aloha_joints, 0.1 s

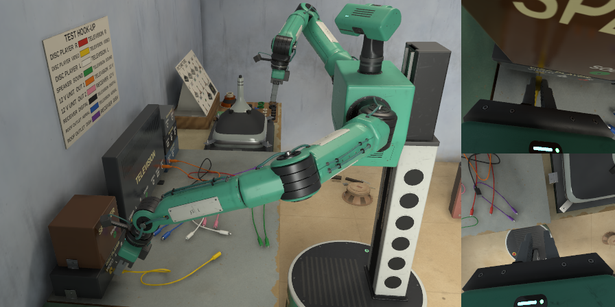R joints 140 52 -114 139 -66 78 -100, 373 -197 270, 15 0 -99, 0 -100 0, 22. L joints 95 56 -118 61 103 -40 3, 766 579 42, 50 0 -87, 0 -100 0, 11. Torso joints 532. Base. Camera 357 1402 809, 11 -89 -44, -99 -11 -2
[1.659, 0.976, -2.065, 1.068, 1.798, -0.706, 0.052, 0.10, 2.448, 0.901, -1.991, 2.422, -1.150, 1.369, -1.753, 0.20, 0.532, 0.000, 0.000, 0.000]

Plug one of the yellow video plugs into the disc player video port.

[1.649, 0.962, -2.058, 1.045, 1.806, -0.706, 0.044, 0.00, 2.446, 0.900, -1.992, 2.420, -1.151, 1.369, -1.755, 0.20, 0.532, 0.000, 0.000, 0.001]
